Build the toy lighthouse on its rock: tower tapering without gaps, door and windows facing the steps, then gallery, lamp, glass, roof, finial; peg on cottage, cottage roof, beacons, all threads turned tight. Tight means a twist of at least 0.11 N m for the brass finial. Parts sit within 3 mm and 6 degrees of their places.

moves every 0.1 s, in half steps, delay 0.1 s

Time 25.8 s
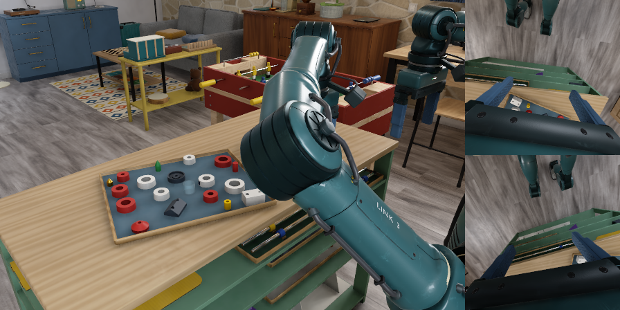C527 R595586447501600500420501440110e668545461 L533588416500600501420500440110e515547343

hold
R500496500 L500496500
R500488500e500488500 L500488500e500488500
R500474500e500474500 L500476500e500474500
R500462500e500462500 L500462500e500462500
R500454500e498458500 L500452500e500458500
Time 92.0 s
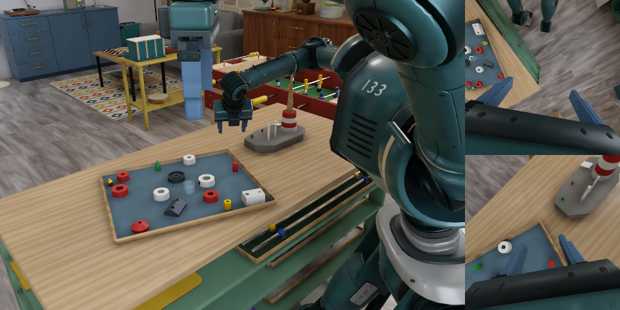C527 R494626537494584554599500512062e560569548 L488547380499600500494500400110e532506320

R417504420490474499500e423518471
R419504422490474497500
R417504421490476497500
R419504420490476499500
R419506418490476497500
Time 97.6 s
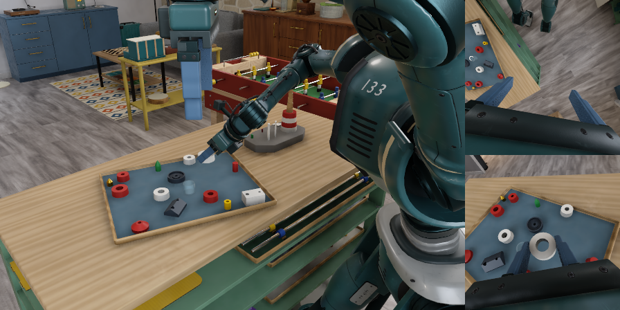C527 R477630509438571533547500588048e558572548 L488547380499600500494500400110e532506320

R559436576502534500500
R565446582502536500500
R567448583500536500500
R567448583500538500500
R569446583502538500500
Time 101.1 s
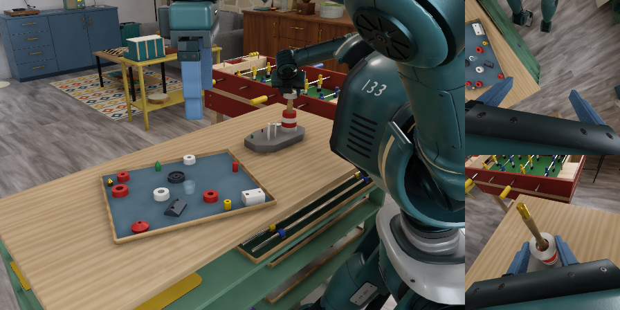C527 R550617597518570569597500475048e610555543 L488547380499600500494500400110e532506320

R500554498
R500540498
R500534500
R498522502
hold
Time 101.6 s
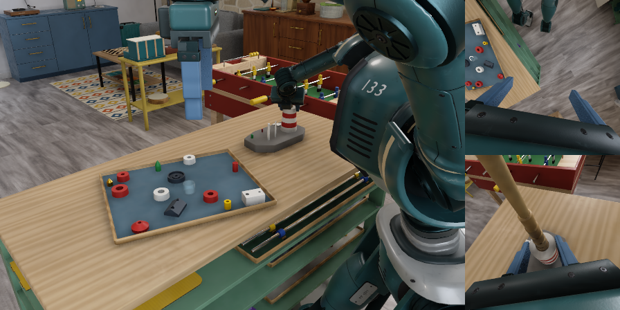C527 R550629597518570569597500475048e605555545 L488547380499600500494500400110e532506320

hold
hold
R500510500498498500515
hold
R500506502498500500500
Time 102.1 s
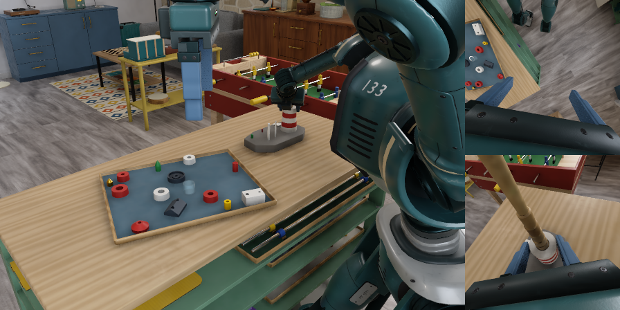C527 R550630596517570569597500475056e605555545 L488547380499600500494500400110e532506320

hold
R497486488
R492466469
R480448449500498500500
R467438436500494500500e513506495
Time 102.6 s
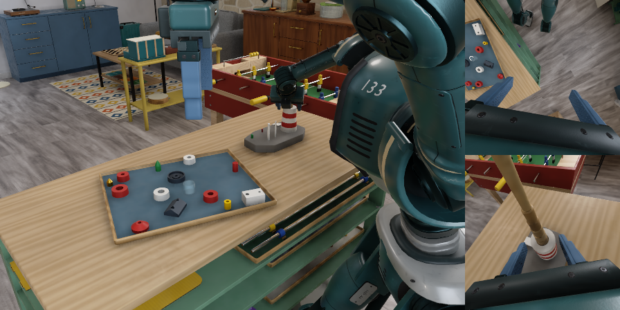C527 R548626592518571569597500475063e606555545 L488547380499600500494500400110e532506320

R450440432500486500497e496508502
R429450435500478500500e479508510
R415460439500474500500
R408466441500472500500
R409472439500470500500
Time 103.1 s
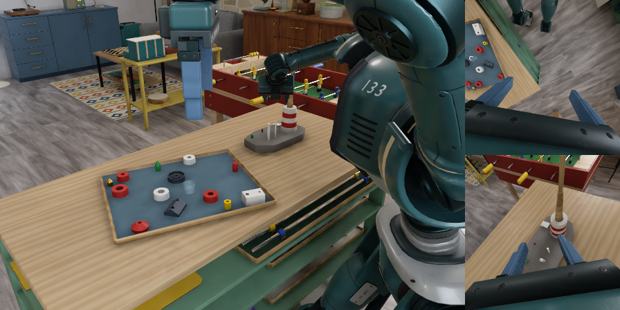C527 R532612575505571571600500492060e603556546 L488547380499600500494500400110e532506320

R407478438500468500500
R407486438500468500500
R405492436500468500500
R405500436500468500500
R405508436500468500500
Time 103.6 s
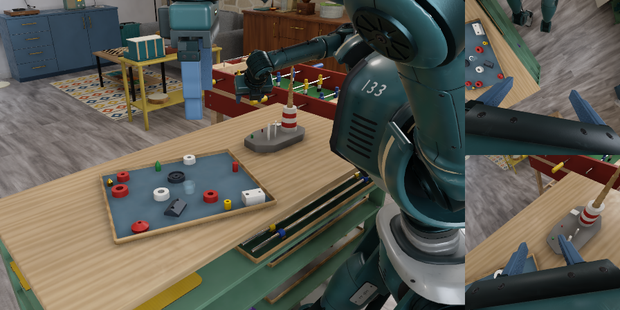C527 R507608559486571569598500520060e586559550 L488547380499600500494500400110e532506320

R405514436500468500500
R407520434500470500500
R409526437498470500500
R409532437500470500500e423512489
R409534437500468500500
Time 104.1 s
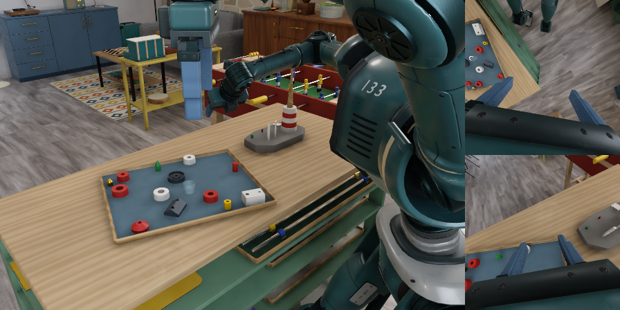C527 R483613542468571563589500546060e565564550 L488547380499600500494500400110e532506320

R407530434500468502500
R411534435498470500500
R411534435500470500500
R411534435500470500500
R411532435498468500500
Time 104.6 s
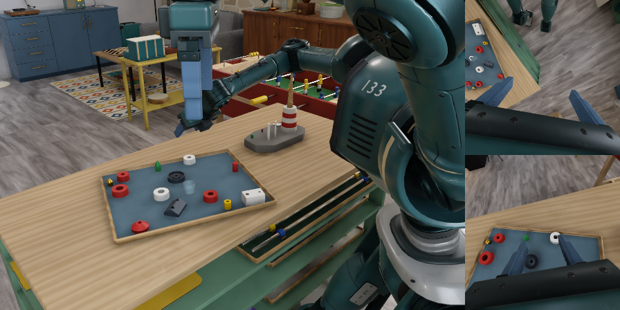C527 R459621524452571552573499569060e545568544 L488547380499600500494500400110e532506320

R411532435498468502500
R411532435500470502500
R411534435500470500500
R411536435500470500500
R415540437498470500500
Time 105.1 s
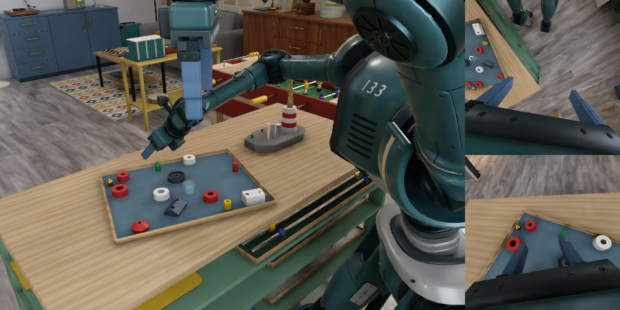C527 R436630507440571537552499586060e529574533 L488547380499600500494500400110e532506320

R419546438498468500500e450518446
R428546445500472500500e460518449
R444540459500478502500e471518458
R467528476500486502500e483514474
R487514490
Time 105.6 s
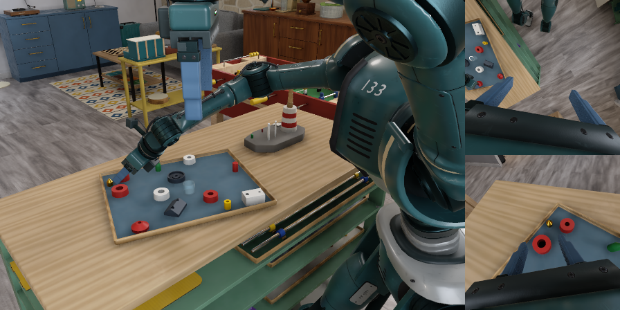C527 R418640493433571522530500595060e517579519 L488547380499600500494500400110e532506320

hold
hold
hold
R489522505
R479546508
R483556506
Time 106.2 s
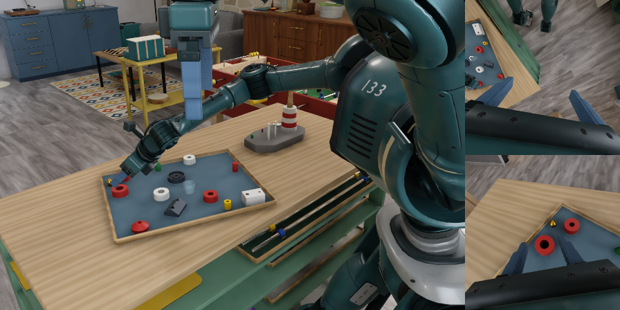C527 R417643493432570521529500596060e516581517 L488547380499600500494500400110e532506320

R492548503
R498528500
hold
hold
R502500500500498500460
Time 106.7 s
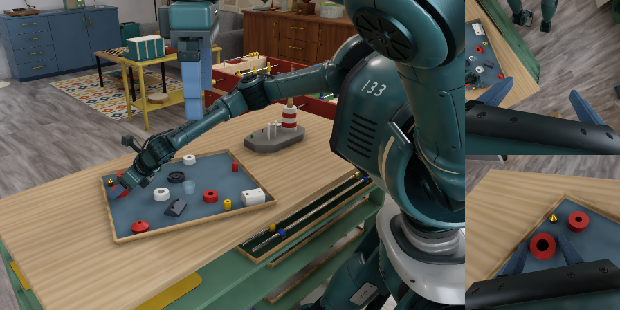C527 R414652493432570521529500596060e515585512 L488547380499600500494500400110e532506320

R500500502500500500460
R500500502500500500460
R500500500498500500460
R500500500500500500490
R500500500500500500490
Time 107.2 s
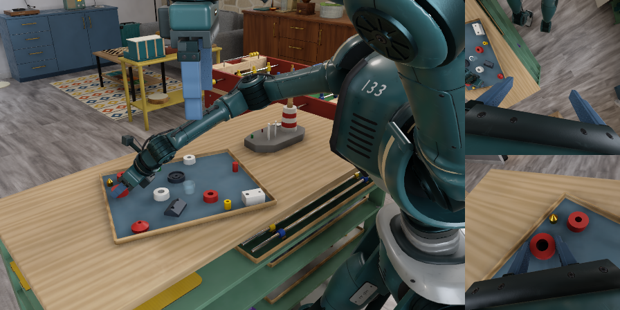C527 R414652494432570520529500596046e515585513 L488547380499600500494500400110e532506320

R500500500500500500490
hold
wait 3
R500468500
R500432500
R500402500
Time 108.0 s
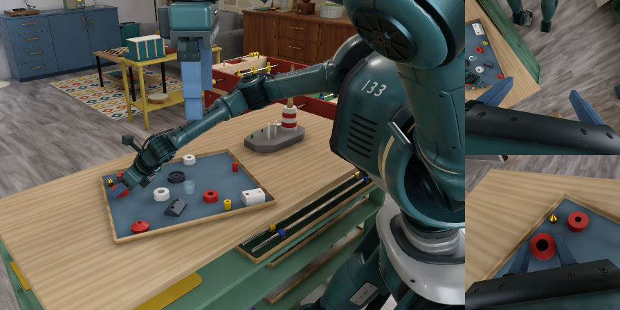C527 R414651494432570520529500596046e515585513 L488547380499600500494500400110e532506320

R506396503500502498500
R522398519500508498500
R544410538500514500500
R568434555500522500500e543462558
R583452566500526500500
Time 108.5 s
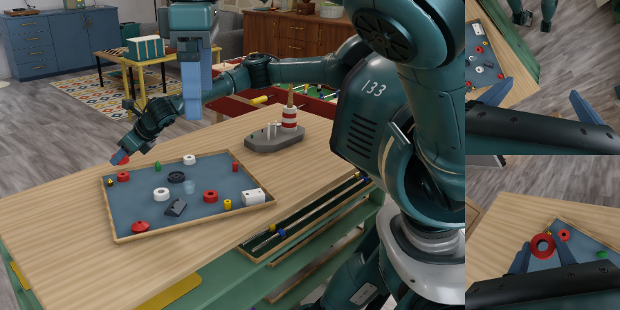C527 R419625497433571524534500594046e519573523 L488547380499600500494500400110e532506320

R588464571500528500500
R590466571500530500500
R590466571500530498500
R590466571500530498500
R590466571500530500500
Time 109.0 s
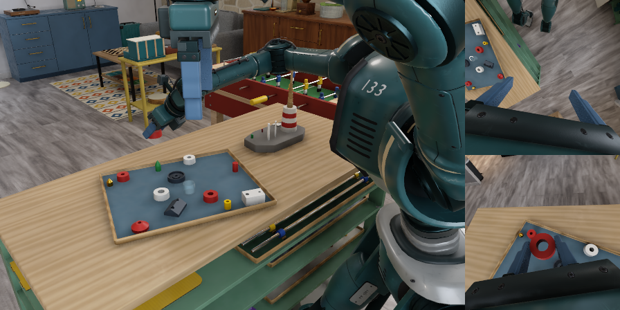C527 R441614515441571539555500583046e534567538 L488547380499600500494500400110e532506320

R592466572502530500500
R592466572500530500500
R590466571500530500500
R590466571500530498500
R592466570500530498500
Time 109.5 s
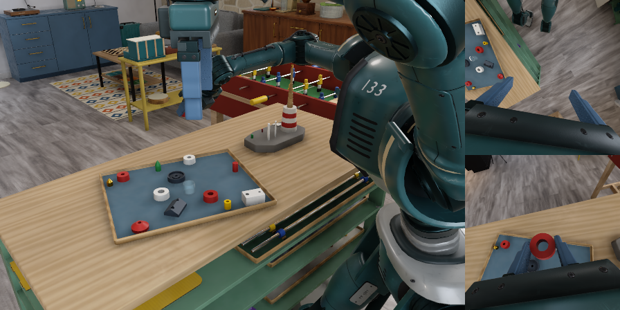C527 R465605533453571553575501566046e553563547 L488547380499600500494500400110e532506320

R592466570500530500500
R592466570500530500500
R592466570500530500500
R593466568500530498500
R593466568502530498500
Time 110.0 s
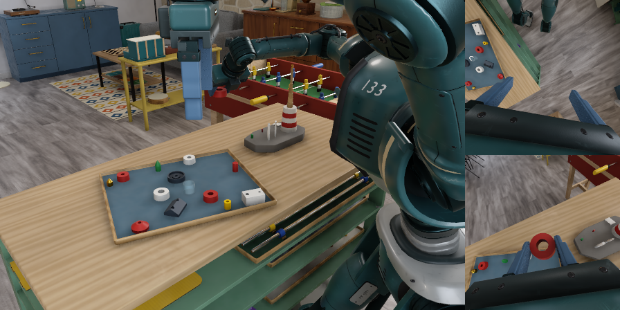C527 R488596551468571563589501545046e574561551 L488547380499600500494500400110e532506320

R591466567502530500500
R591466567500528500500e571504492
R593464568500528500500e568506490
R593466568500530500500e562506487
R593470568500530500500e558504483
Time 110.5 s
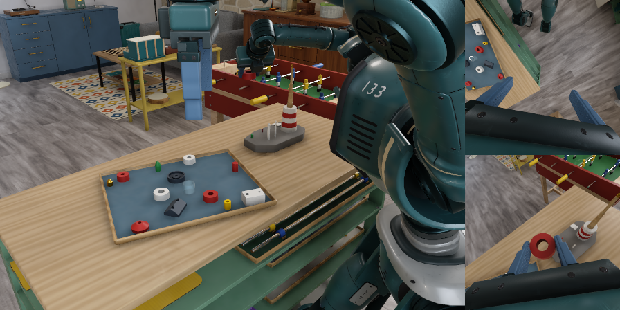C527 R512587569485571569598500521046e593560549 L488547380499600500494500400110e532506320

R595478566500530498500e556508483
R595484566502528498500
R595494568502528498500
R593502566500528500500
R576504553500524500500e536502482
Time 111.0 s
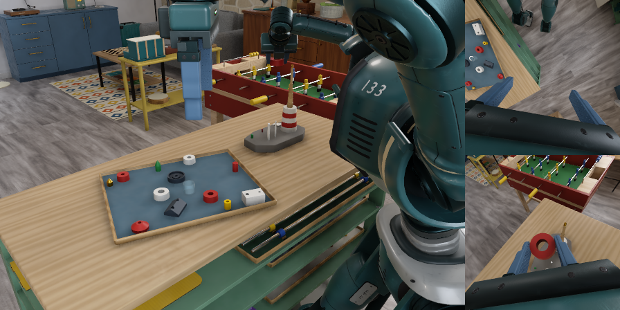C527 R537582587504571571600500495046e608561544 L488547380499600500494500400110e532506320

R556504539500518500500e526506487
R530502522e513504493
Re506502497
hold
hold
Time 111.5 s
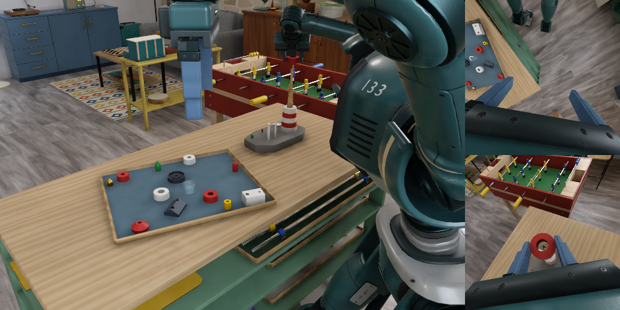C527 R550583596513571569598500482046e614562541 L488547380499600500494500400110e532506320

R500500500
R500500500
R500500502
R500502504
R500520504
R500552502
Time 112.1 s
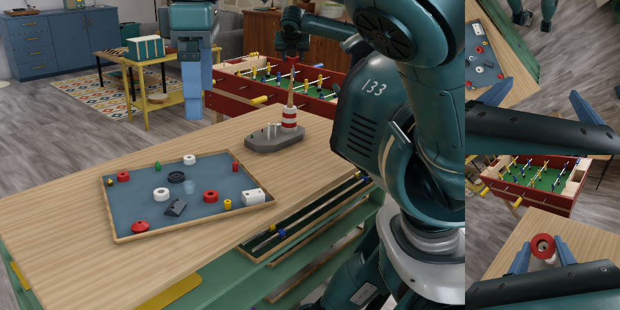C527 R549583596513571569598500482046e614562541 L488547380499600500494500400110e532506320

R502582500
R502600500e509504493
R500606500e504510497
R498608500e498506502
R498596500e491500505
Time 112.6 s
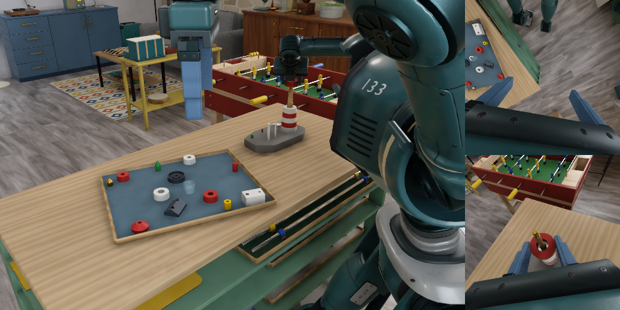C527 R550607597513571569598500481046e616563540 L488547380499600500494500400110e532505320

R500576498e491500505
R500556498e491500505
R500544500e489504505
R500530500
R500514500
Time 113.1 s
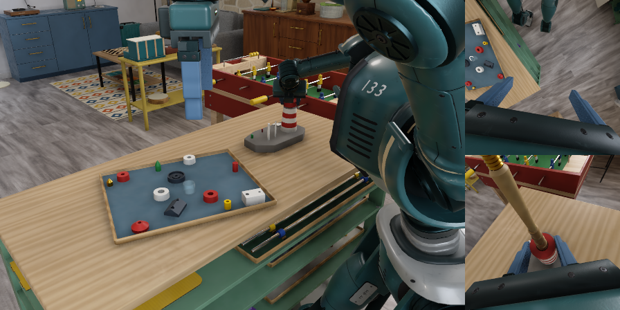C527 R550624597513571569598499481046e613563542 L488547380499600500494500400110e532506320

hold
R500502498500500500500
hold
hold
R500502500500500500514
hold
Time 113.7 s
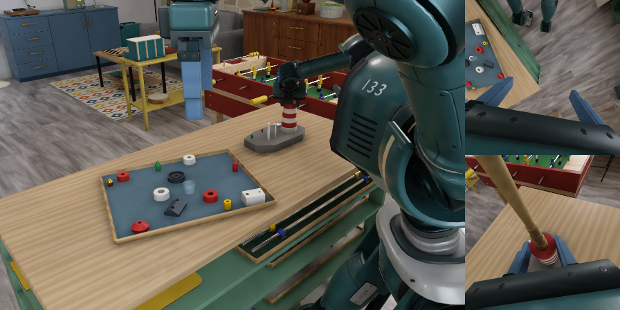C527 R550625597513571570598500481047e613563542 L488547380499600500494500400110e532506320

hold
hold
R499492492
R496478479
R494464465
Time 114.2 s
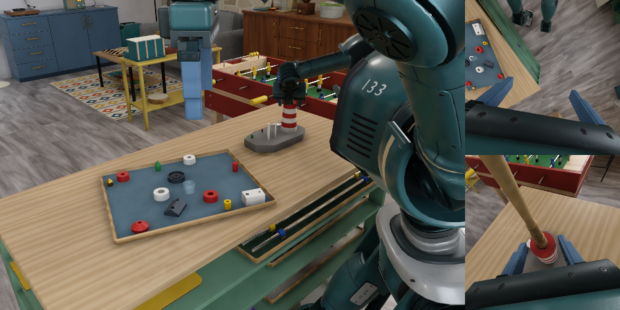C527 R549624596513571570598500482060e613563542 L488547380499600500494500400110e532506320

R491454457
R491456457
R494464465
R496478479
R499490492
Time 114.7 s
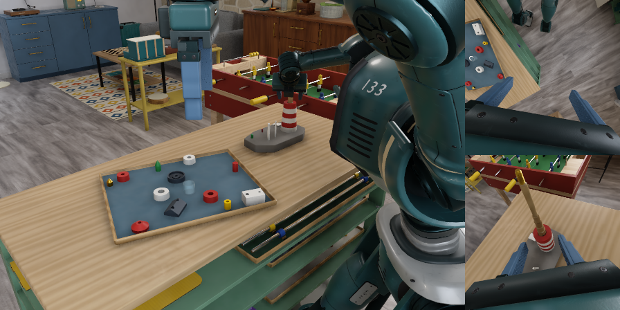C527 R548614586513571570598500482060e615562541 L488547380499600500494500400110e532506320

Re498508500
hold
hold
hold
R498500500
R490500501500496500500
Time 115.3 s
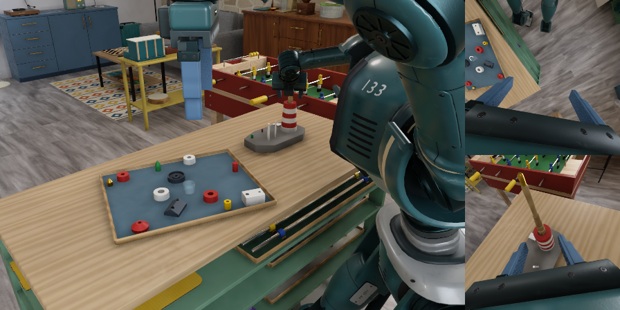C527 R548613585513571570598500481060e615563541 L488547380499600500494500400110e532506320

R474496499500492498500
R454492498500486496500
R434490496503478494500
R415490490503472494500
R398490480501468494500
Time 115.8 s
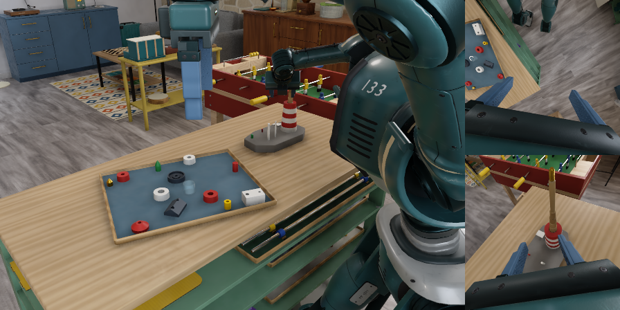C527 R539612585508570571600498491060e609562544 L488547380499600500494500400110e532506320

R381492470501462492500
R368498456501458492500
R360504441499454492500
R356510422497450492500
R354516406495448491500
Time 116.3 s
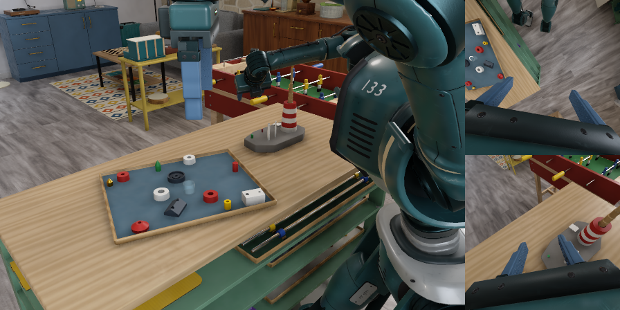C527 R507610575488570571596491526060e587561550 L488547380499600500494500400110e532506320

R357524386495448491500
R364530371493448493500e389526489 Le500500500
R378534358489448495500e398538480
R393538352487450494500e403540472
R407536350487454494500e409540467
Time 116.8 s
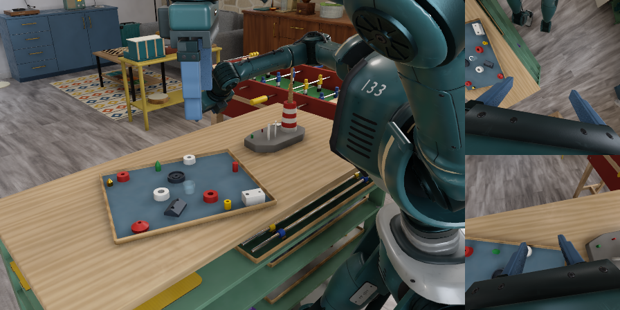C527 R472617544463575555573487567060e559566548 L488547380499600500494500400110e532506320

R421534350486456496500e418540462
R439532356486460496500e428540459
R452526365486464498500e442540461
R466524381488470499500e452538462
R476518400490476499500e464532467
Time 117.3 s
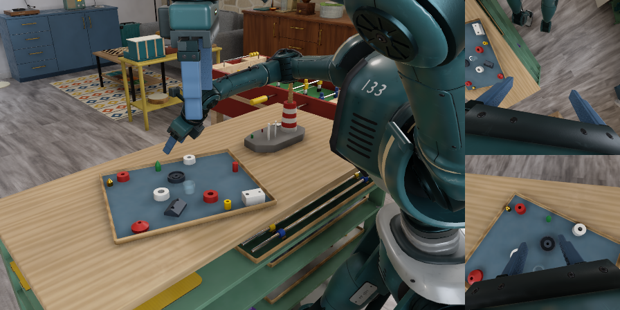C527 R453625506450582529543494590060e538576538 L488547380499600500494500400110e532506320

R483514423492482499500e471524472
R488508446494486499500e482516482
R496504469496492500500
R499502490
hold
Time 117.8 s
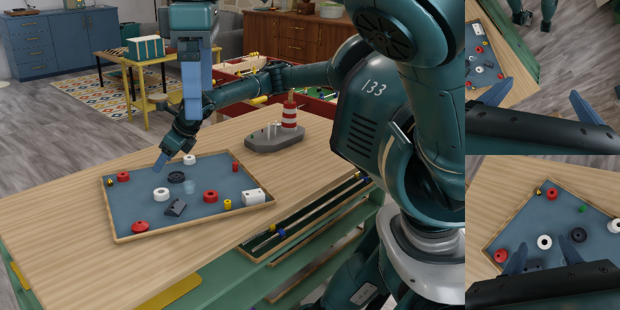C527 R449628488448584516529499596060e531582532 L488547380499600500494500400110e532506320

hold
R498504500500500500497
R496522502
R492544501
R489562505
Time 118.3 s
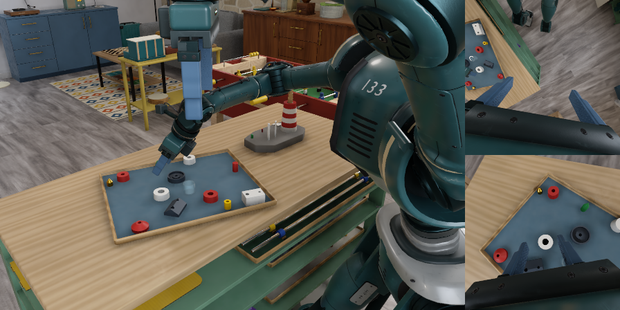C527 R448632487448584516529500596057e531583532 L488547380499600500494500400110e532506320

R488570503
R488570503
R492566503
R496554502
R498540500
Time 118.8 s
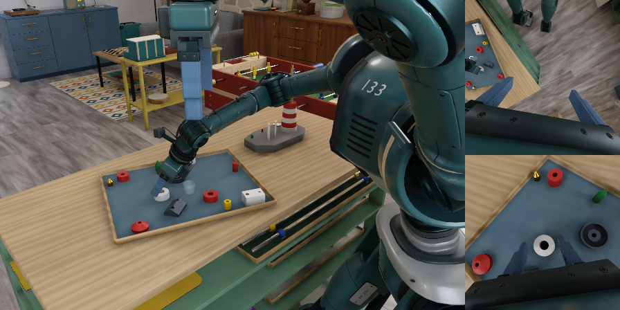C527 R445649488448584516529500596057e530589528 L488547380499600500494500400110e532506320

R500522500
hold
R500500500
R502500500500500500460
R500500500500500500460
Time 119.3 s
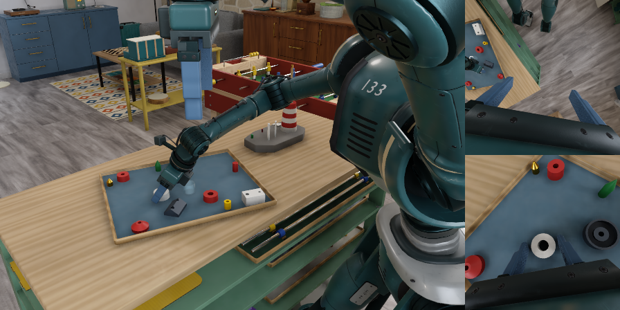C527 R445653488448584516529500596056e531591527 L488547380499600500494500400110e532506320

R500500500500500500460
R500500500500500500460
R500500500500500500490
R500500500500500500490
R500500500500500500490
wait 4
R500468500
R500432500
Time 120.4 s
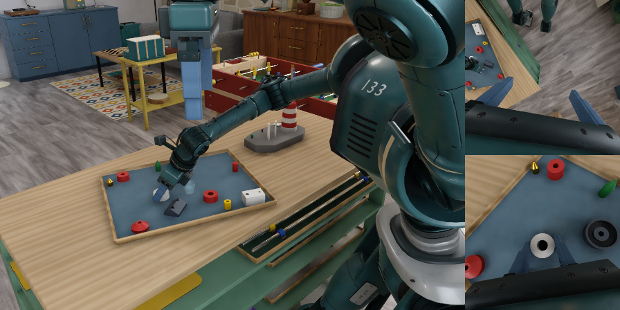C527 R445653488448584516529500596043e531591527 L488547380499600500494500400110e532506320

R500402502
R505394505500502498500
R522396521500508498500
R539408541500516500500
R559430562500522500500
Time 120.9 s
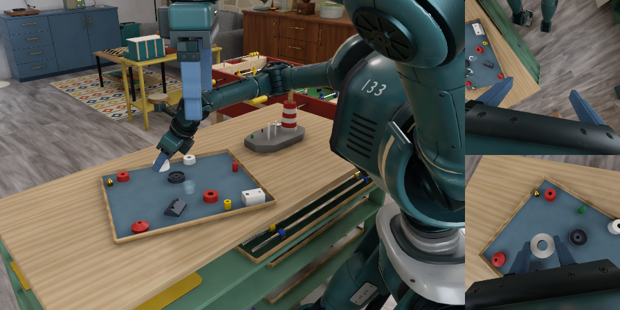C527 R448628491448584518532500595043e531583532 L488547380499600500494500400110e532506320

R574448571500526500500
R579456576500528500500
R581458578500530500500
R581460580500530498500
R581460580500530498500
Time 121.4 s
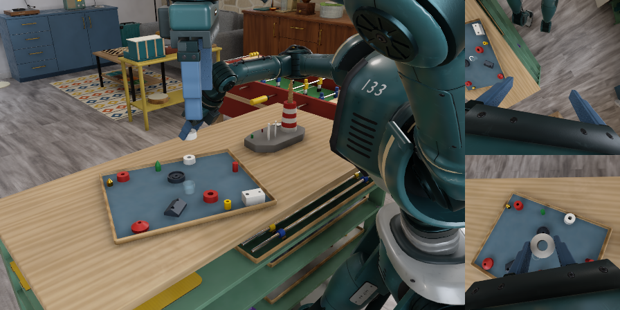C527 R467614510453584529553501585043e547574543 L488547380499600500494500400110e532506320

R581458578500528500500
R581458578500528500500
R583458579500530498500
R581458576500530498500
R581458576502528500500
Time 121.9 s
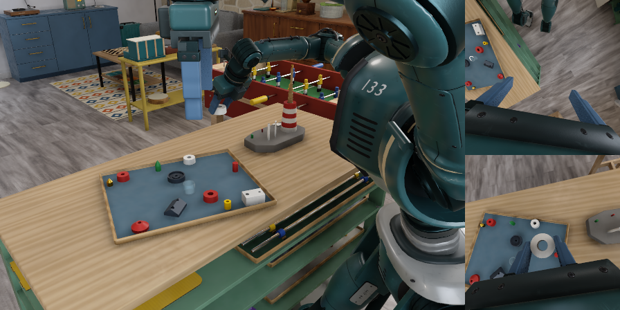C527 R488603530463584540573500568043e569563550 L488547380499600500494500400110e532506320

R581458576502528500500
R581458576500530500500e588472490
R581458576500530498500e582478486
R581458576500528498500e581476480
R582458574500528498500e575478477
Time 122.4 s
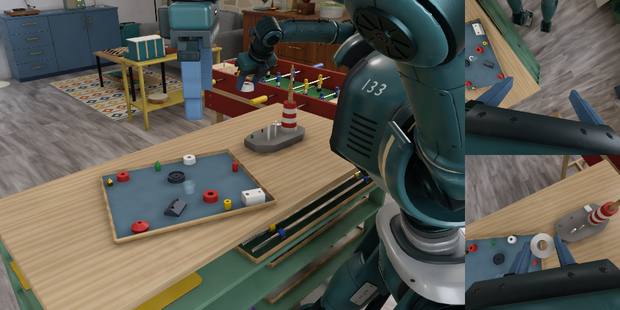C527 R509592550474584548588500547043e593554549 L488547380499600500494500400110e532506320

R582460574500530500500
R581462576500530500500
R585470579500528500500
R587480579500528500500
R587492577500530498500
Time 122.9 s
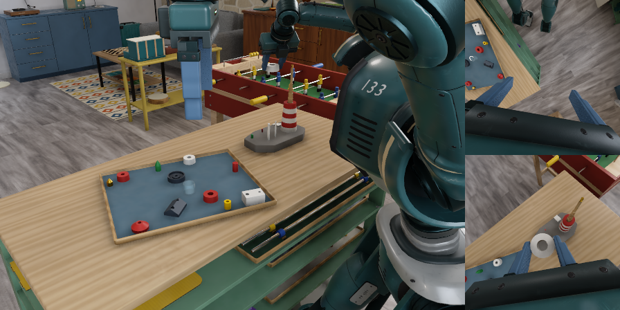C527 R531583571487584552597501523043e611549542 L488547380499600500494500400110e532506320

R584500575502528498500e539496475
R569504563502522500500
R553504547500516500500
R529502526500510500500
hold
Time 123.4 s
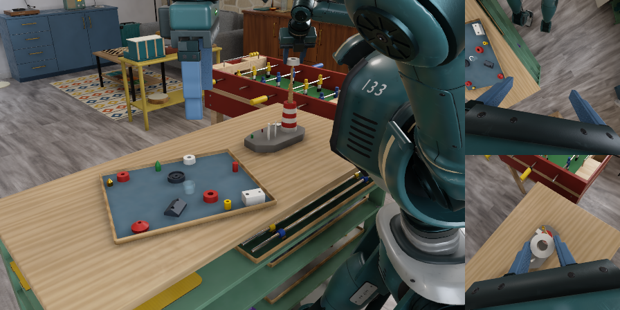C527 R549583587498584554600500503043e621548535 L488547380499600500494500400110e532506320

hold
hold
hold
R499500524
R499500544
R498502546
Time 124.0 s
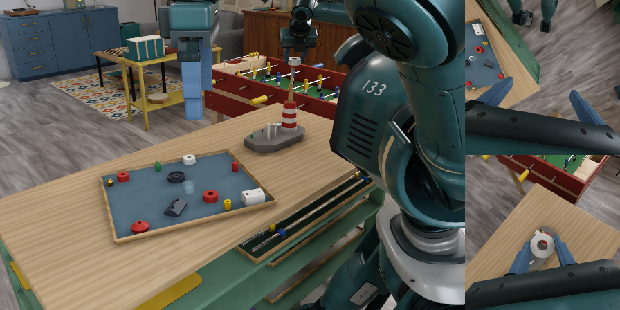C527 R550583589499584554600500502043e621548535 L488547380499600500494500400110e532506320

R498502534
R498506518
R499516506
R500540500
R500562500e504508498
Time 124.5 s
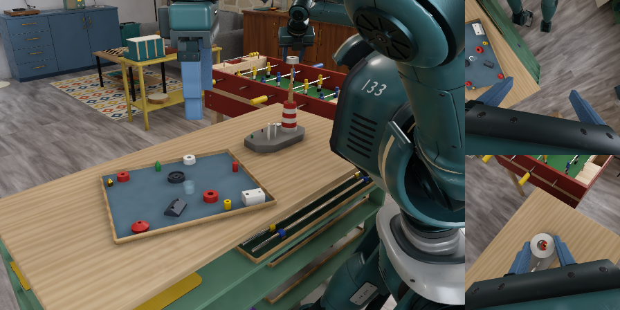C527 R549585596499584554600500502043e619548537 L488547380499600500494500400110e532506320

R502582500e506514499
R500592500e500510502
R500594498e493508505
R500588498e491508507
R500570500e491508507
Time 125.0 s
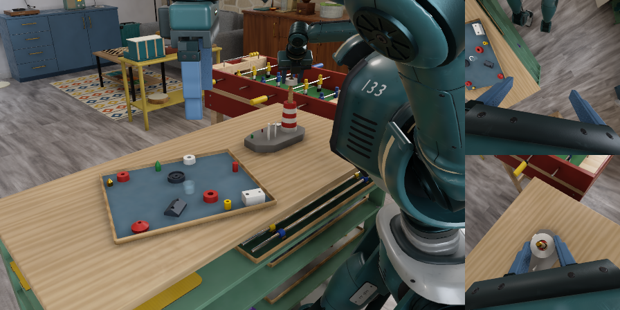C527 R549606596499584554600500502043e619550537 L488547380499600500494500400110e532506320

R500552500e493506505
R500540500e493506505
R500532498
R500522500
hold
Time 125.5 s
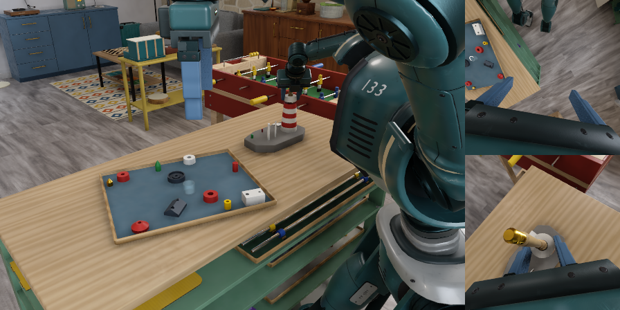C527 R549619596499584554600500502043e617551539 L488547380499600500494500400110e532506320

hold
hold
R500500500500500500514
hold
hold
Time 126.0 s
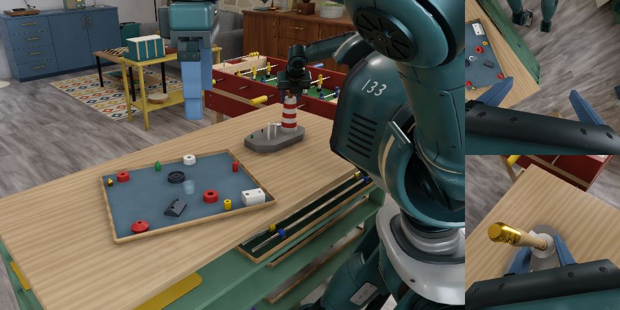C527 R549620596499584554600500502047e617551539 L488547380499600500494500400110e532506320

hold
R500496498
R500474484
R498450464
R493434443500498500500
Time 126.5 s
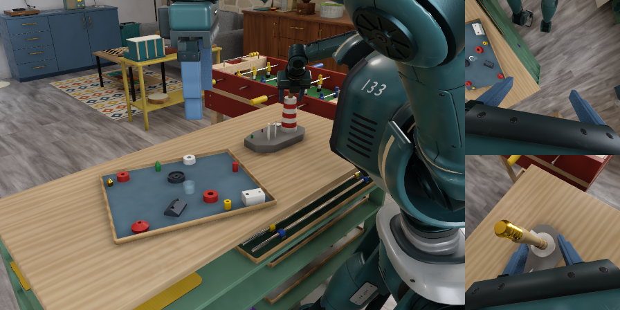C527 R549619595499584554600500502057e617551539 L488547380499600500494500400110e532506320

R483440427500496500497e516494488
R464470415500494500500e498504502
R448504409500492500500e476508517
R439524408500490500500e456510529
R441530408500490500500e448512532
